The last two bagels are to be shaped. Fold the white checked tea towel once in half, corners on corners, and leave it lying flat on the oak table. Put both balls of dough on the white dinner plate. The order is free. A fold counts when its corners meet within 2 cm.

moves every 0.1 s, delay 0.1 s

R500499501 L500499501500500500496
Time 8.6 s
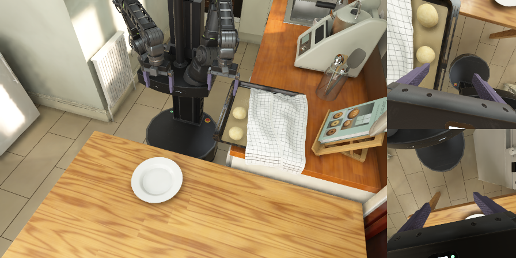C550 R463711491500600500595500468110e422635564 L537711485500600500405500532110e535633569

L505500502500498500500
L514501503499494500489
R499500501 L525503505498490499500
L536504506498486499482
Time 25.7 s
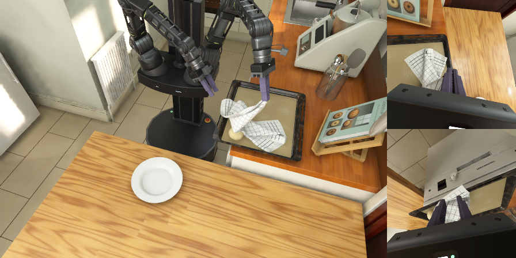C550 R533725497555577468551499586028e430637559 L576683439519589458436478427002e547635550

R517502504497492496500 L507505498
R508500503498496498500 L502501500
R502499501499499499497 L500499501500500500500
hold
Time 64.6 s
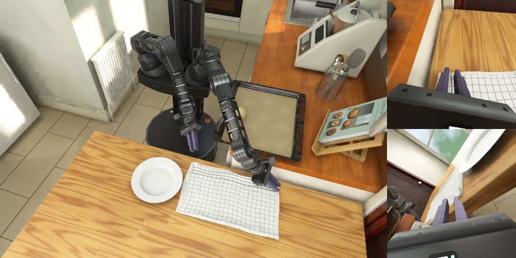C550 R504769440513517402428570503016e470679529 L597770387565573480463508408014e535697481

L500512500494495503500
L499512501
L500507501
hold
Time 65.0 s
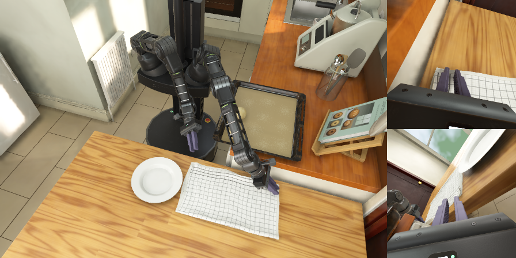C550 R504769440513517402428570503016e470679529 L598775387564574479469500405014e535701481

L499500502
hold
hold
L500500503
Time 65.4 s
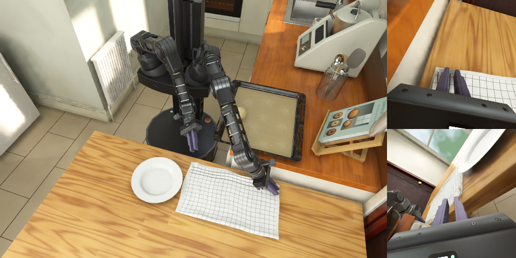C550 R504769440513517402428570503016e470679529 L598775387564574479469500405014e535701481

L501500504
L502500505
L502500506
L502500506
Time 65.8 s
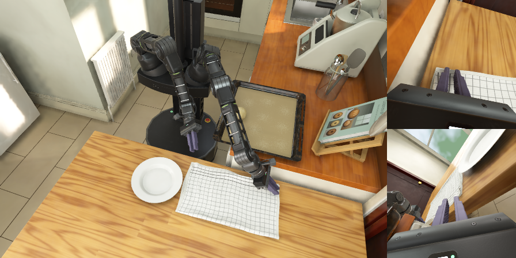C550 R504769440513517402428570503016e470679529 L598775388564574478468499405014e535698481

L502499505
L501493504501501500500
L500484503502502500500
L497476502504506498500
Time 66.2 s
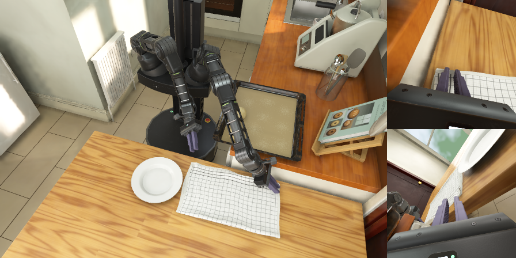C550 R504769440513517402428570503016e470679529 L599773389563574479467501406014e535695482

L494472501506510497500
L493469500508513497500
L493469500508513497500
L494475501507510498500
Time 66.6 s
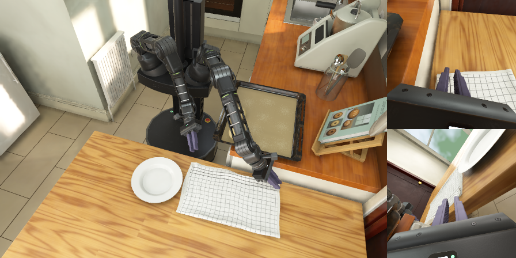C550 R504769440513517402428570503016e470679529 L596760388562574475451512414014e534684484

L495482501505507498500e505490504
L498490501503504499500e504496503
Le501501500
hold
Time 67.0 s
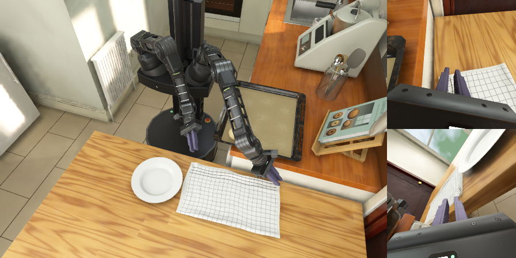C550 R504769440513517402428570503016e470679529 L595756388562575475445518418014e535681485

hold
R491493507503501500500e503487509 L494485506500502502506
R481485513505501500500e498472515 L488471510500505504515
R474478517507502500500e485463515 L483458513500508507500
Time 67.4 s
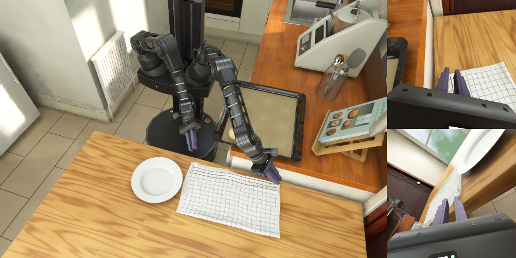C550 R500766443513521403428569506016e470673532 L593750390559576472442516420018e535674489

R468477519509502499500e475459515 L481454515501509508520
R464476521510502499500e468456517 L479453520502510509500
R461476523511503500500 L475457526502511510514
R457478525511504500500 L472466533503512509500
